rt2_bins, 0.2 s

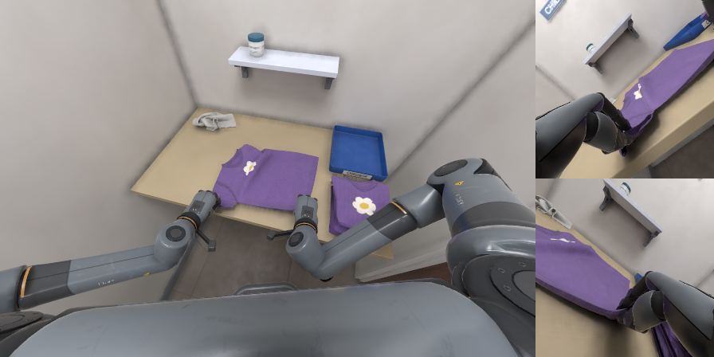R 403 -142 35, 40 -13 -91, 86 -30 42, 0, tips 15 41 123, 24 51 125, 6 52 126, -13 52 122. L 435 161 38, 42 -6 -90, -86 30 -42, 0, tips 16 -40 124, 24 -54 126, 6 -50 124, -13 -52 122. Base. Head -4 55. Camera 122 -5 628, 57 -4 -82, -7 -100 0

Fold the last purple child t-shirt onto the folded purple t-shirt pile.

0 127 128 129 128 129 128 147 126 98 134 130 151 131 128 145 129 127 141 127 127 129 129 128 129 128 143 126 159 134 130 105 130 128 107 129 127 116 127 128 128 128 128 128
